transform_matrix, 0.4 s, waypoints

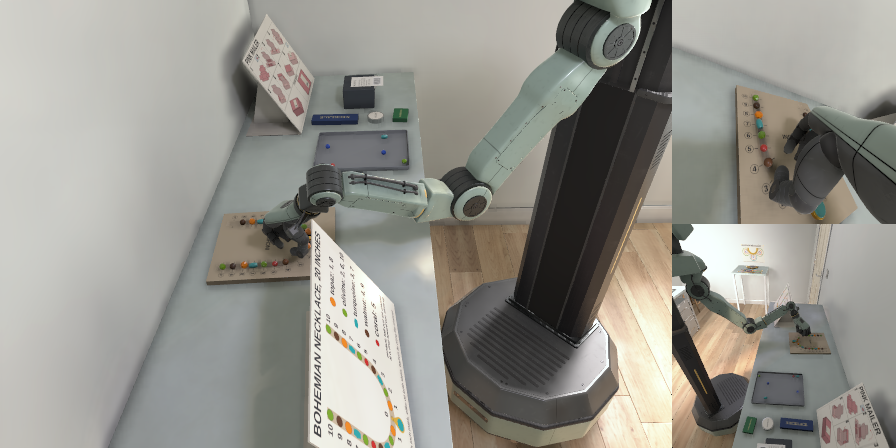R 662 -330 39, 0 0 -100, 22 -97 0, 12, tips 22 34 129, 23 78 131, 8 52 89, -13 49 80. Base. Camera 1071 451 859, -44 -62 -65, -77 63 -8
matrix: 0.975 0.222 0.003 0.662 0.222 -0.975 0.002 -0.330 0.004 -0.001 -1.000 0.039; gripper: 0.012; thumb: 0.022 0.034 0.129; index: 0.023 0.078 0.131; middle: 0.008 0.052 0.089; ring: -0.013 0.049 0.080
base: 0.000 0.000 0.000

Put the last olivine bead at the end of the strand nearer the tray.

matrix: 1.000 0.019 0.001 0.505 0.019 -1.000 -0.004 -0.361 0.001 0.004 -1.000 0.058; gripper: 0.013; middle: 0.008 0.053 0.089
